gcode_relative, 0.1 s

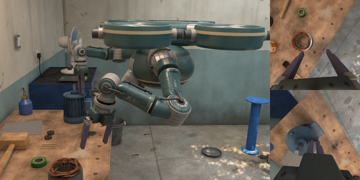R 397 -294 177, 0 0 -100, -73 69 0, 10. L 277 348 178, 23 -19 -95, -80 -59 -8, 80. Camera 201 1247 612, -6 -96 -26, -100 6 2

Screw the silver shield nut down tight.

T1 G91 G1 X0.0 Y0.0 Z0.0 A0.0 B0.0 C12.0 S24.7
